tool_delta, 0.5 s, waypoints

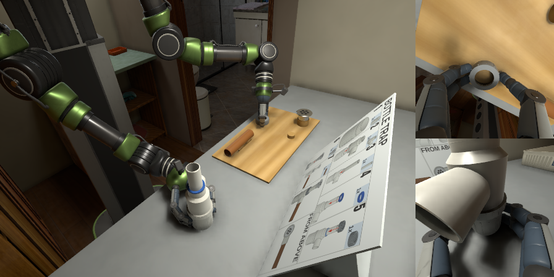R -70 518 390, 45 30 -84, -88 0 -47, 49, tips 0 -33 145, 12 33 146, -12 33 146. L 164 519 814, 1 100 0, -21 0 -98, 47, tips 0 33 146, 12 -31 147, -12 -32 147. Base. Camera 544, -6 59 81, 100 10 0

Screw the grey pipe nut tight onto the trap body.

R500499501500500500485t500531489i500472491m500473493 L498507474500500499482t500485496i500511498m500511498 B500500500
